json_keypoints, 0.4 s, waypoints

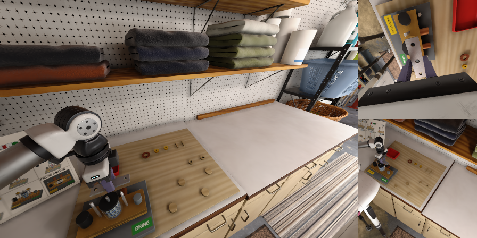R 541 78 193, 0 -1 -100, 100 1 0, 30. Base. Camera 253 -35 556, 79 -33 -51, -39 -92 0
{"arm": {"points": [540.1, 78.7, 312.7, 515.8, 77.3, 192.5, 565.6, 77.9, 192.8]}, "base": [0.0, 0.0, 0.000]}

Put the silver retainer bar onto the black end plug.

{"arm": {"points": [525.3, 100.3, 291.5, 507.6, 99.3, 171.5, 542.6, 99.7, 171.5]}, "base": [-0.1, 0.0, 0.000]}
